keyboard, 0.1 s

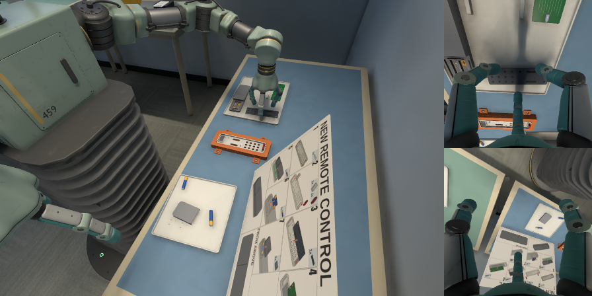R -252 305 106, 0 100 0, 39 0 92, 142, tips 0 -82 147, 71 41 147, -71 41 147. L 127 563 709, 0 100 0, 97 0 24, 66, tips 0 42 147, 36 -21 146, -35 -20 146. Base. Camera 598, -4 75 66, 100 6 0

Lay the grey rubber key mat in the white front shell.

L> f3 x1
